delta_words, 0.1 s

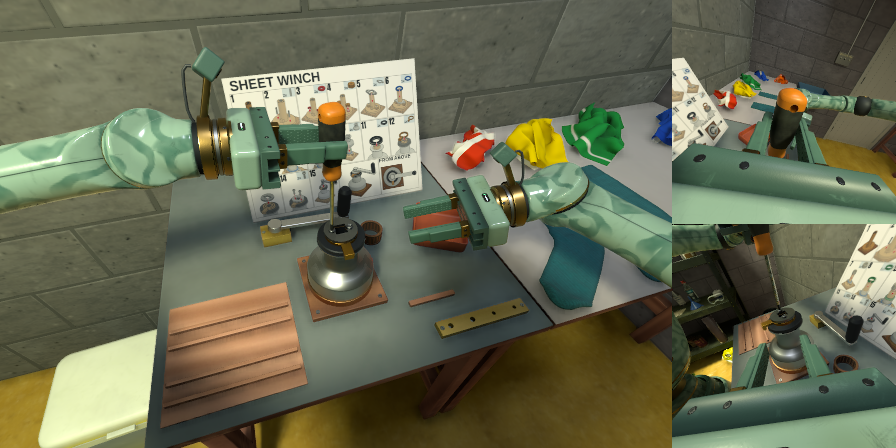R 123 358 351, -96 27 -1, -1 0 100, 44. L -5 212 350, 95 12 28, 29 -3 -96, 32. Base. Head 6 46. Camera 1297, 0 72 70, 100 0 0

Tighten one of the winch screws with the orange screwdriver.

R right 0 L down 4 away 1 tipaway 0 close 10 B500500500 E501500
